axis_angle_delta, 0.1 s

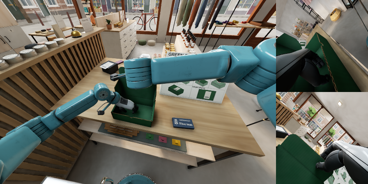R 543 32 1082, 49 -5 -87, 86 -9 49, 2, tips 15 36 125, 21 54 126, 4 53 126. L 473 110 837, 21 -1 -98, -7 100 -3, 35, tips 15 -24 123, 20 -73 124, 4 -74 125. Base. Head 8 45. Camera 161 11 1327, 70 10 -70, 14 -99 0

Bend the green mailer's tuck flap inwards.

right position: 0.2 0.0 -0.2; rotation: -0.39 0.44 -0.81 0.2; gripper: 0.0; thumb: 0.3 2.7 -1.2; index: -0.2 -1.5 -0.8; middle: 0.1 -0.8 -0.5
left position: 0.0 0.5 -1.4; rotation: 0.90 0.41 0.17 1.6; gripper: 4.0; thumb: 0.1 0.4 0.1; index: 0.1 -0.1 0.1; middle: 0.0 0.1 0.0
base: 0.0 0.0 0.0
